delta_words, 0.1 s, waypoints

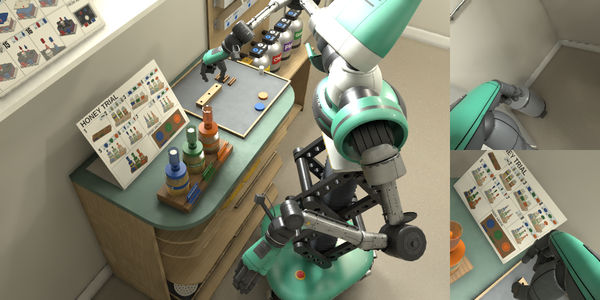R -49 1018 1262, -1 100 -1, -99 -1 10, 20, tips 15 23 124, 15 71 126, 6 44 74, -10 40 66, -22 39 59. L 71 1113 550, 1 100 -1, 79 0 61, 96, tips 15 12 123, 21 -106 124, 4 -106 125, -12 -107 122, -28 -104 102. Base. Camera 2083, 0 74 67, 100 1 0

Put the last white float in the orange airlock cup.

R right 77 down 42 away 156 cw 17 close 1t500500500i500500499m500500500r500500500l500500499 L right 0 tipaway 0 B500500500
